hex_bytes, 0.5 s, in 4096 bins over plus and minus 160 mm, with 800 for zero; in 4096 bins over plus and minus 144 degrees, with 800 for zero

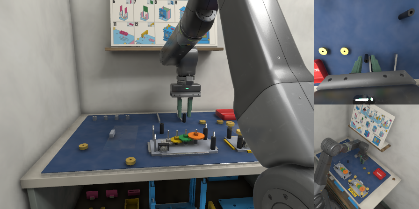R 108 232 742, 0 100 -1, -100 0 -9, 26. Base. Camera 1074, 0 25 97, 100 0 0

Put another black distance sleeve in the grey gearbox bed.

8118017BB800800800FFE800800800
